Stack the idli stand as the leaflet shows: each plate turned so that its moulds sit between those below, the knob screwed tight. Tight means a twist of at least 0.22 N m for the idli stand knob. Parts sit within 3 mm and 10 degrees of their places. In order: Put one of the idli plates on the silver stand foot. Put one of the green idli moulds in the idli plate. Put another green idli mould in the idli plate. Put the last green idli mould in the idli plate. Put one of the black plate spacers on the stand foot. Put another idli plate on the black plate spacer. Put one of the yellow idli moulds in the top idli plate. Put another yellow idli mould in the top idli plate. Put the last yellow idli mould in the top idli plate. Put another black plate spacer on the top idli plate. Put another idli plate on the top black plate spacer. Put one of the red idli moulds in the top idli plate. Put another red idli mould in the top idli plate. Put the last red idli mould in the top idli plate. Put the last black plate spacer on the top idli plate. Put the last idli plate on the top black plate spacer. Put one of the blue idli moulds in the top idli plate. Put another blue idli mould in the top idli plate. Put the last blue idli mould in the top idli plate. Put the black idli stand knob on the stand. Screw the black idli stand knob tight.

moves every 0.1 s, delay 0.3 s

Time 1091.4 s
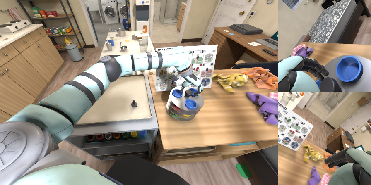C548 R615509285500600500537500593081t513490603i518589604m503589605e599492195 L558597341500600500405500532052t513493604i520429605m505429605e466553332 E522545

L477468484t500509500i500491500m500491500
L469469478e468478507
L464471475
L462473473
L463476473
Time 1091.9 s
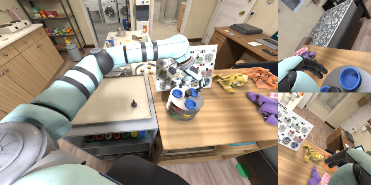C548 R615509285500600500537500593081t513490603i518589604m503589605e598492195 L551584336500600501405500532066t513500604i520421605m505421605e460546334 E522545

L469484477
L476492483
L486497490
hold
hold
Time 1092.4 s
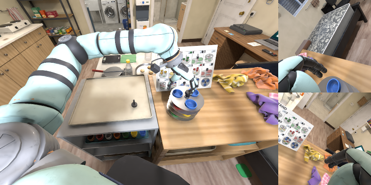C548 R616509285500600500537500593081t513490603i518589604m503589605e599492195 L534572324501600501405500532070t513502604i520420605m505420605e441536335 E522545

hold
hold
hold
hold
hold
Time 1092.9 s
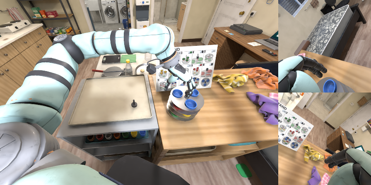C548 R616509285500600500537500593081t513490603i518589604m503589605e599492195 L532572322500600500405500532070t513502604i520420605m505420605e438536335 E522545

hold
hold
hold
hold
hold
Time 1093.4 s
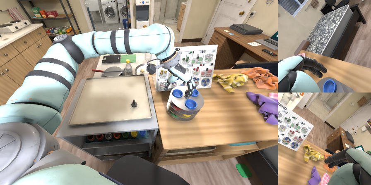C548 R616509285500600500537500593081t513490603i518589604m503589605e599492195 L532572322500600500405500532070t513502604i520420605m505420605e438536335 E522545

hold
hold
hold
hold
hold
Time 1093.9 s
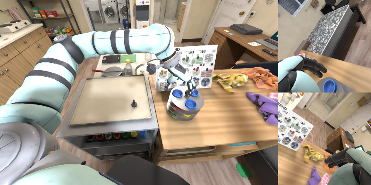C548 R616509285500600500537500593081t513490603i518589604m503589605e599492195 L532572322500600500405500532070t513502604i520420605m505420605e438536335 E522545

done
